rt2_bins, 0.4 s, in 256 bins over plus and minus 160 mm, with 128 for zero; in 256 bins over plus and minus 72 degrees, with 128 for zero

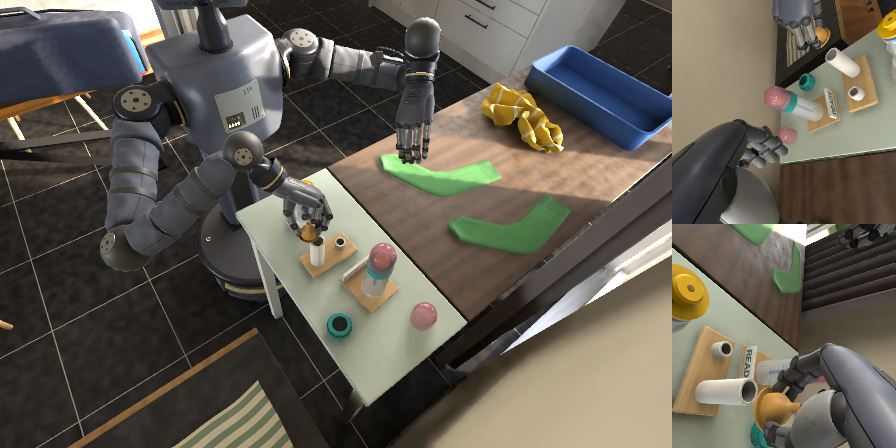R 515 -70 166, 42 -20 -89, 43 90 0, 27, tips 15 25 124, 24 67 125, 6 66 125, -10 43 56, -22 42 51. L 520 224 252, 30 16 -94, -47 88 0, 73, tips 15 -3 124, 21 -90 126, 4 -91 125, -12 -91 122, -28 -93 108. Base. Camera 868 -313 825, -41 38 -83, 62 78 5

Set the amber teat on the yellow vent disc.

0 69 164 153 128 127 134 223 128 128 128 128 128 128 128 128 128 128 128 128 128 128 128 128 128 128 128 128 128 62 128 128 128 128 128 128 128 128 128 128 128 128 128 128 128 128 128 128
